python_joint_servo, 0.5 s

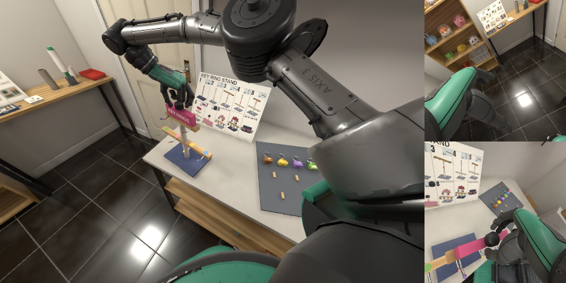R joints 115 2 -122 51 106 -114 147, 550 -120 1112, 1 -2 -100, -34 -94 2, 41, tips 15 19 124, 24 74 125, 6 75 125, -10 40 63, -22 39 55. L joints 81 132 -40 126 108 -82 41, 253 463 1276, 11 -17 -98, -82 -57 1, 96, tips 15 12 123, 21 -106 124, 4 -106 125, -13 -107 122, -28 -104 102. Torso joints 320. Base. Head -25 43. Camera 99 -35 1378, 63 -31 -71, -42 -91 2
right.servo_j([2.001, 0.030, -2.134, 0.885, 1.853, -1.990, 2.564])
right.gripper.move(0.041)
right.move_thumb(0.015, 0.019, 0.124)
right.move_index(0.024, 0.074, 0.125)
right.move_middle(0.006, 0.075, 0.125)
right.move_ring(-0.010, 0.040, 0.063)
right.move_little(-0.022, 0.039, 0.055)
left.servo_j([1.421, 2.310, -0.694, 2.195, 1.892, -1.428, 0.722])
left.gripper.move(0.096)
left.move_thumb(0.015, 0.012, 0.123)
left.move_index(0.021, -0.106, 0.124)
left.move_middle(0.004, -0.106, 0.125)
left.move_ring(-0.013, -0.107, 0.122)
left.move_little(-0.028, -0.104, 0.102)
torso.move(0.320)
base.move(0.000, 0.000, 0.000)
head.move(-0.435, 0.748)

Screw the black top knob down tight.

right.servo_j([2.178, 0.306, -2.123, 1.503, 1.540, -1.591, 2.079])
right.move_thumb(0.016, 0.018, 0.124)
right.move_middle(0.006, 0.074, 0.125)
right.move_ring(-0.010, 0.040, 0.065)
right.move_little(-0.022, 0.039, 0.059)
left.servo_j([1.419, 2.308, -0.694, 2.196, 1.891, -1.428, 0.724])
head.move(-0.436, 0.745)
